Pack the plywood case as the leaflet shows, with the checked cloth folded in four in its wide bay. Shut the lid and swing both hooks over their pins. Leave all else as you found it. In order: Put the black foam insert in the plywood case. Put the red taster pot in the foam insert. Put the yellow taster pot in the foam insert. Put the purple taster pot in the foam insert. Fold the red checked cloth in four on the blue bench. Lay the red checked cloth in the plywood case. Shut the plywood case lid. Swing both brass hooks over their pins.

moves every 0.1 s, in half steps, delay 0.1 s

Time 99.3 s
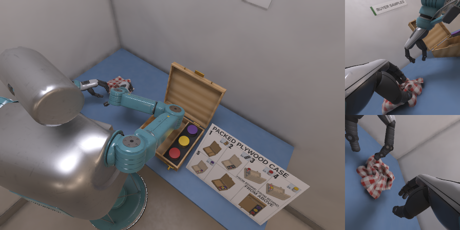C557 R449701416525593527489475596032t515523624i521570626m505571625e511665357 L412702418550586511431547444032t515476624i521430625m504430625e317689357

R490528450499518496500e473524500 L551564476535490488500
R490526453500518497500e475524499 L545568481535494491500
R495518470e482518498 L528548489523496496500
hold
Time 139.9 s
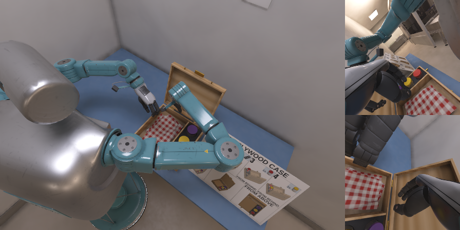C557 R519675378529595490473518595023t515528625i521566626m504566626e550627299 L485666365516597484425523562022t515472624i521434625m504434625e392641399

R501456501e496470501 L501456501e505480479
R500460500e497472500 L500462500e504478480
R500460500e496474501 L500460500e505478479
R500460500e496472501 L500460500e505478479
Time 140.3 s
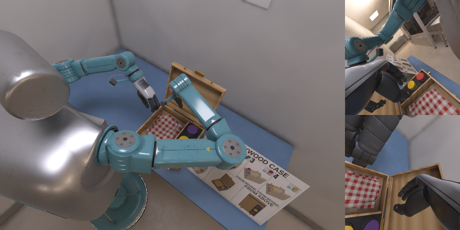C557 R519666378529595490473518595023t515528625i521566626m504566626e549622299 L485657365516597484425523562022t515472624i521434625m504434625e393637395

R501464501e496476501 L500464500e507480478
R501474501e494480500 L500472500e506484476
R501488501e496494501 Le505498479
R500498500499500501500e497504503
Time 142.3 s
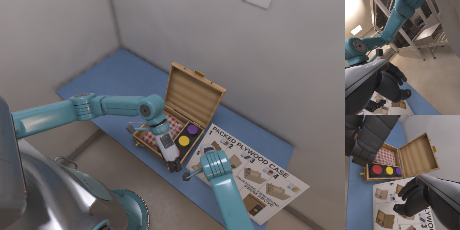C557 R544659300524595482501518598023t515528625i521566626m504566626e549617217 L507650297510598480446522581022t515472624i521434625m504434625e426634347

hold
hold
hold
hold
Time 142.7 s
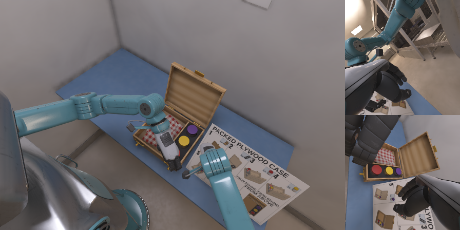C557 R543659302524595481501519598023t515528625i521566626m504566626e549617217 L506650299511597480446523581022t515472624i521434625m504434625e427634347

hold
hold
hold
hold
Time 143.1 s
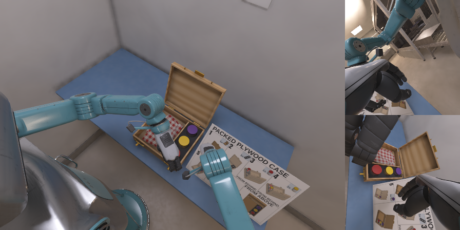C557 R544659302524595481501519598023t515528625i521566626m504566626e549617217 L506650298511597480446523581022t515472624i521434625m504434625e427634347

Re498514503
Re496528507
Re494536506
Re493538507
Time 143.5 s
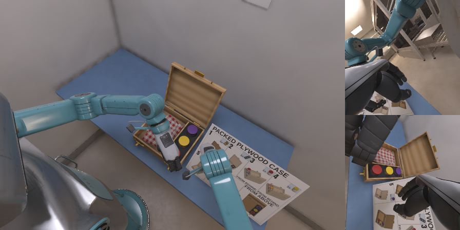C557 R544659302524595481501519598023t515528625i521566626m504566626e548620218 L506650298511597480446523581022t515472624i521434625m504434625e427634347

Re492542509
Re489548514
Re486554515
Re483556520
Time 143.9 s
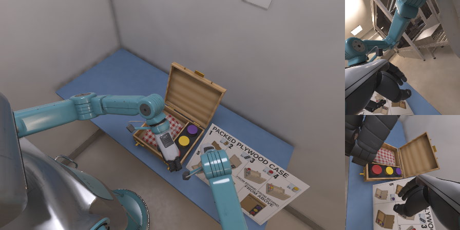C557 R544659302524595482501519598023t515528625i521566626m504566626e546629219 L506650298511597480446523581022t515472624i521434625m504434625e427634347

Re484546518
hold
hold
hold
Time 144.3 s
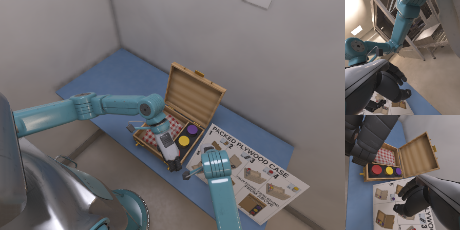C557 R544659301524595481501519598023t515528625i521566626m504566626e543637222 L506650298511597480446523581022t515472624i521434625m504434625e427634347

Lt501500500i500499501
Lt517492500i501485502m500494502
Lt541475491i503460497m499473505
Lt548456475i504439483m500441497
Lt532445460i504442473m500431483
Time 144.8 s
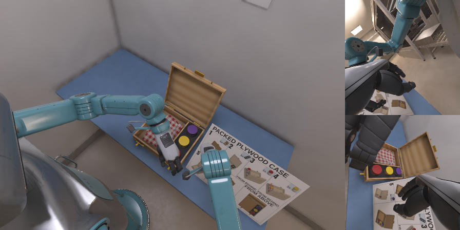C557 R544659302524595481501519598023t515528625i521566626m504566626e543637223 L506650298511597480446523581031t545458621i523406626m504416630e427634347

Lt502447458i502466478m501448477
Lt493467472i501487488
Lt494488489i500498497m500491492
Lt498502503i497508508m500507506
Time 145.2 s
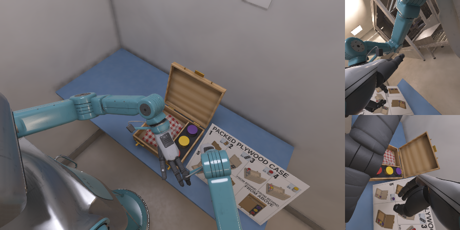C557 R544659302524595481501519598023t515528625i521566626m504566626e543637223 L506650298511597480446523581028t563400575i526361601m504353609e427634347

Lt494514511i491539524m499548519
Lt485528513i491571526m500590499
Lt474539506i495577513m502588460
Lt468540495i499550501m503551452
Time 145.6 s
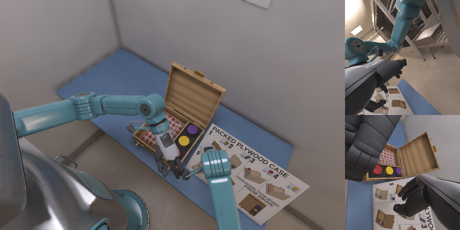C557 R544659302524595481501519598023t515528625i521566626m504566626e544637222 L506650298511597480446523581000t551419588i516413628m503426620e427634347

Lt476529493i501521497
Lt487516496i500504499
Lt494506498i501504499m500501495
L499502506500496500500t498502498i500504499
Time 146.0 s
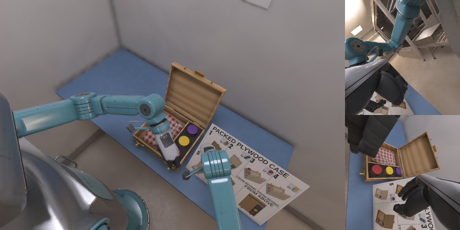C557 R544659302524595481501519598023t515528625i521566626m504566626e544637222 L506650298511597480446523581000t523454582i517447626m506456578e427634347

L494512529502482497500t498502499i500504499m500500497e471500532
L489524552503468495500t499501499e449506548
L487530563504462493500e439516545
L487530563503462492500i500501500e441524534
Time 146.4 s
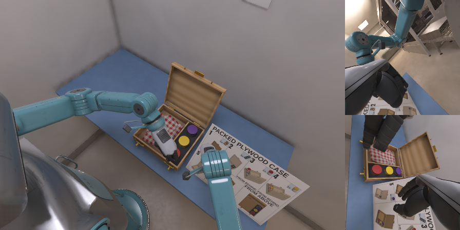C557 R544659302524595481501519598023t515528625i521566626m504566626e544637223 L505654306516597484434523572000t521456581i517451625m506456574e421634352

L488528561503462492500
L487530563504462493500
L487530563504462493500
L489530564504462493500
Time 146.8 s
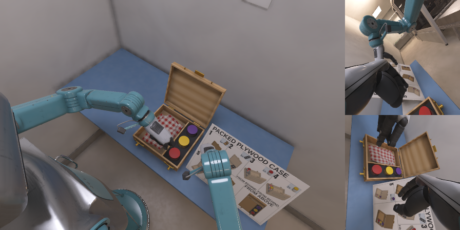C557 R544659302524595481501519598023t515528625i521566626m504566626e544637223 L503660319525597492418525551000t521456580i517453624m506456574e409639358

L490530562504460493500
L488528561504460493500
L488528561504462493500
L489530564504462493500
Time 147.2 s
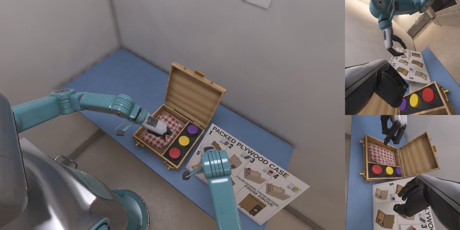C557 R544659302524595481501519598023t515528625i521566626m504566626e544637223 L500666333530595502408528527000t521456580i517453624m506456574e399645360

L490530562504460493500
L490530562504460493500
L490530562506462494500
L490530562506462494500
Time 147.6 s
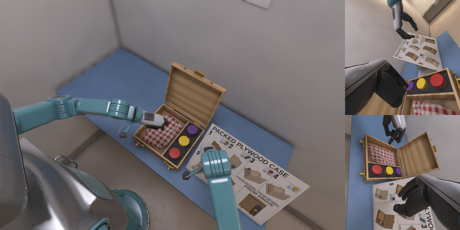C557 R544659301524595481501519598023t515528625i521566626m504566626e544637223 L498672347532594514405533501000t521456580i517453624m506456574e392652357

L490530562505460491500
L490530562505460491500
L491528560504460493500
L491530560504462493500
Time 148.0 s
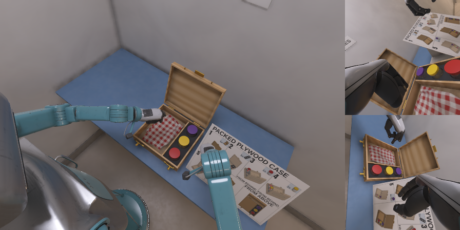C557 R543659302524595481501519598023t515528625i521566626m504566626e544637223 L496678360532591526411538475000t521456580i517453624m506456574e388659352

L494534560506462494500
L496538556506462494500
L500542554504464493500
L502548553503470495500
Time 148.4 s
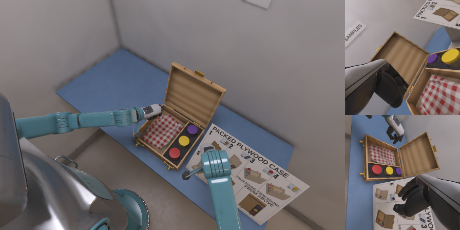C557 R544659302524595481501519598023t515528625i521566626m504566626e544637223 L494685373527589537423543453000t521456580i517453624m506456574e390664345

L505556553504482498500e515504488
L509564550
L511568547
L514572542
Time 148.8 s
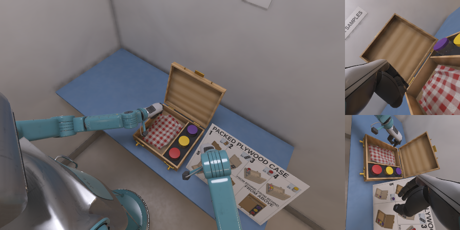C557 R544659302524595481501519598023t515528625i521566626m504566626e544637223 L496698384524588541429545446000t521456580i517453624m506456574e393666342

L515572540
L514564534
L509538520
hold
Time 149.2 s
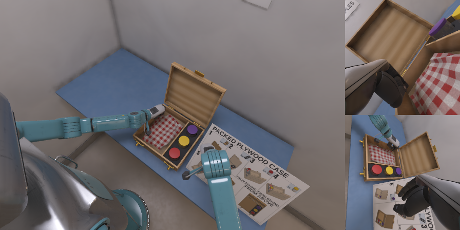C557 R544659302524595481501519598023t515528625i521566626m504566626e544637223 L498712392524588541429545446000t521456580i517453624m506456574e400665340

hold
L500500500
hold
hold
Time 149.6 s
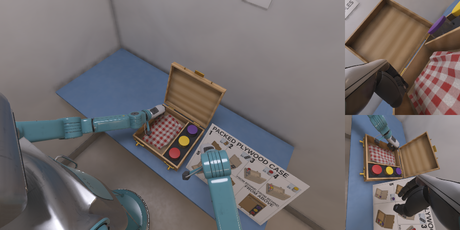C557 R544659302524595481501519598023t515528625i521566626m504566626e544637223 L498712392524588541429545446000t521456580i517453624m506456574e401665339

L506520501498500499500
L509538501
L507540500
L503530499
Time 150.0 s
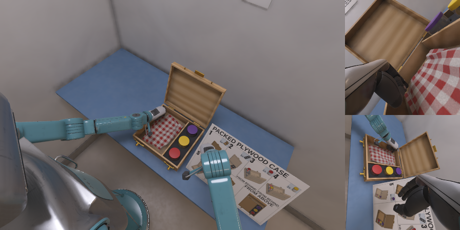C557 R544659302524595481501519598023t515528625i521566626m504566626e544637223 L500717393525588540429545446000t521456580i517453624m506456574e404665338

L500518500
hold
hold
L505502503
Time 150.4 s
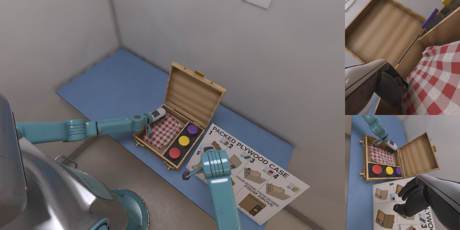C557 R543659301524595481501519598023t515528625i521566626m504566626e544637223 L500720393525588541429545446000t521456580i517453624m506456574e406664336

L511502505e516486508
L516502505i500498501e523480509
L515502507e525480506
L516502505e525482501
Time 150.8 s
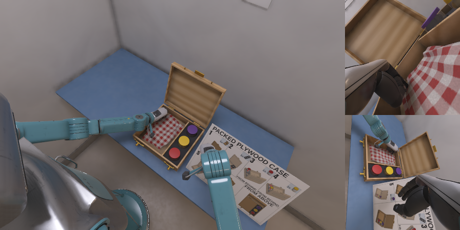C557 R543659301524595481501519598023t515528625i521566626m504566626e544637223 L502720393525588541429545446000t521456580i517453624m506456574e409662337

L516500505e526482500
L515496502e521484501
L512490503e511486505
L506474501i499499500e489494517
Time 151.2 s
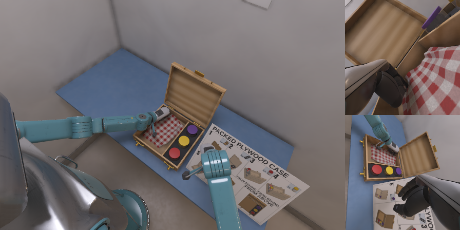C557 R544659302524595481501519598023t515528625i521566626m504566626e544637223 L505720394524588540429545446000t521456580i517452625m506457574e414658337

L498460499e470500529
L489448491i500501500e452506536
L484438483e446506535
L480434478e450504532
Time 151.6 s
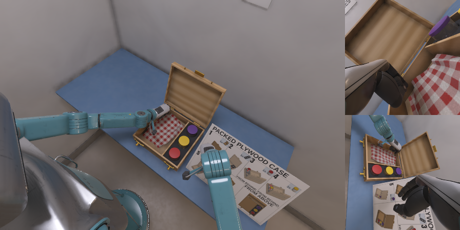C557 R544659302524595481501519598023t515528625i521566626m504566626e544637223 L504711393525588541429545445000t521456580i517451625m506456574e409658343

L481438481
L488462488
L496486495
L500498500
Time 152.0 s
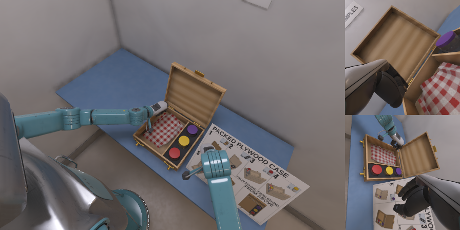C557 R543659302524595481501519598023t515528625i521566626m504566626e544637223 L501700390525588540429545446000t521456580i517452624m506456574e400659348

hold
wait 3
L501500503
hold
hold
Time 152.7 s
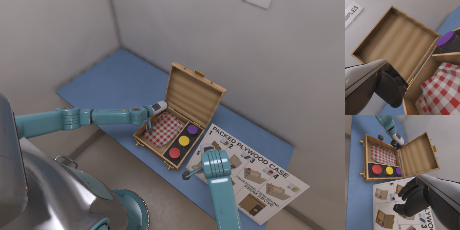C557 R544659302524595481501519598023t515528625i521566626m504566626e544637223 L501700390524588540429545446000t521456580i517452624m506456574e400659348

hold
R494486541508506503500t500499500m500501500 L467486484491498495500
R488470580516512505500 L433472471482494491500
R483462600520516505500 L417468467479492489500
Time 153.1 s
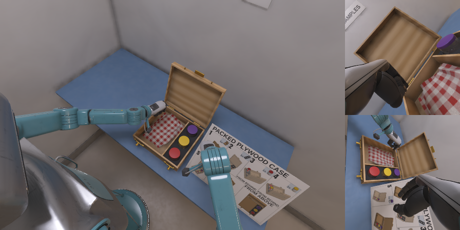C557 R543657307522596484504515599023t515528625i521566626m504566626e544638226 L497698387526589537431544443000t521456580i517452624m506456574e397659348

R483462600521516504500 L418468466477494488500
R487464598521516504500 L419466464477494488500e410504508
R487464598520514505500 L419466464477492488500e413498507
R484464598520514505500 L418468466477492488500
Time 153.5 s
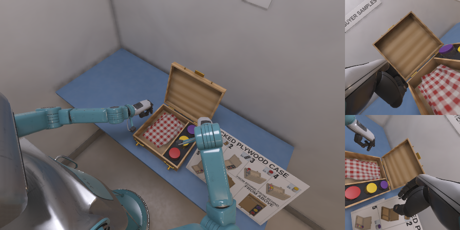C557 R539650328518598496515501599024t515527625i521566626m504567626e542641246 L480691380533591524438540433000t521456580i517452624m506456574e378662350

R484464598521516504500 L418468466476492490500
R485464597521516504500 L417468463476494490500
R485464597521516504500 L418470461477492488500
R485464597521516504500 L419480460475492487500
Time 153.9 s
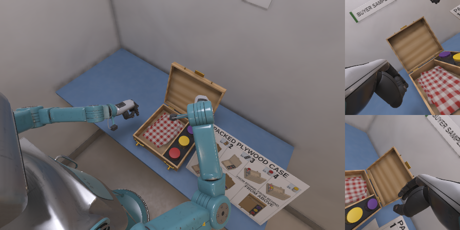C557 R536642349514599508526489596024t515527625i521566626m504567626e537640263 L463684371540591511444533424000t521456580i517452624m506456574e360661349

R485466597523514505500 L422490459473492486500e413476481
R487466598523514505500 L434506459476490483500e419482471
R487466598521516504500 L449518461479486480500e433496456
R493468599521516504500 L461528464486484477500e447510441
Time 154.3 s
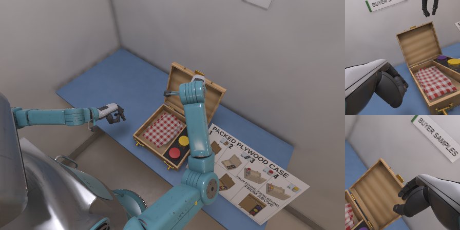C557 R532634371512597521537476590024t515527625i521566626m504567626e530636278 L449683362550587499454525415000t521456580i517452624m506456574e342658345

R501474602521514504500 L472534466490482475500e457518429
R519488599517510503500 L477544465491482476500
R535498595 L481550467491482476500
R542508577504502500500 L486546473494484480500
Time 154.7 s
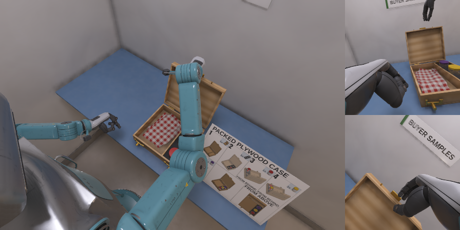C557 R533630392511594531545468583024t515527625i521566626m504567626e521628291 L444691355565576499469525408000t521456580i517452624m506456574e332661330

R540510560 L490540478494488482500
R539512550 L494536480495490485500
R532508536 L496528483496492491500
R517504518 L498514492499494494500
